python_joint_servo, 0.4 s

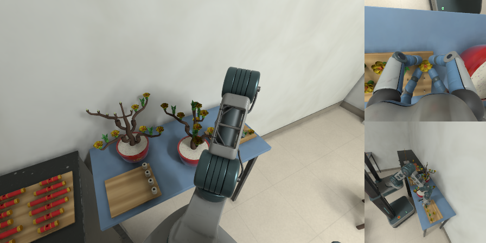R joints 70 -4 40 103 -3 45 -92, 273 -481 40, -2 14 -99, 89 46 4, 28, tips 0 -23 157, 24 0 157, 0 24 157, -23 0 157. Torso joints 595. Base. Head -45 44. Camera -2 105 791, 51 -51 -69, -71 -71 0
arm.servo_j([1.226, -0.069, 0.690, 1.802, -0.049, 0.790, -1.607])
arm.gripper.move(0.028)
arm.move_thumb(0.000, -0.023, 0.157)
arm.move_index(0.024, 0.000, 0.157)
arm.move_middle(0.000, 0.024, 0.157)
arm.move_ring(-0.023, 0.000, 0.157)
torso.move(0.595)
base.move(0.000, 0.000, 0.000)
head.move(-0.787, 0.767)

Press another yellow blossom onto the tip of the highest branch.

arm.servo_j([1.212, -0.061, 0.609, 1.778, -0.051, 0.886, -1.570])
arm.gripper.move(0.013)
arm.move_thumb(0.000, -0.019, 0.155)
arm.move_index(0.017, 0.000, 0.154)
arm.move_middle(0.000, 0.017, 0.154)
arm.move_ring(-0.015, 0.000, 0.154)
